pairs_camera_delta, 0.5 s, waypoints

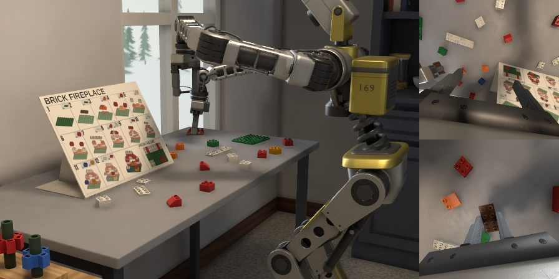R -58 -35 2088, -13 97 23, 1 -23 97, 31. L -77 -162 1805, 0 98 22, -48 19 -86, 110. Base. Camera 479, 0 -98 -22

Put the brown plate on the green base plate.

R: position x=+137 y=-30 z=+17 rotation rx=-0.3 ry=-31.0 rz=-7.6 grip=-10 | L: position x=+0 y=+0 z=+0 | base forward=+0 left=+0 turn_left=+0.0
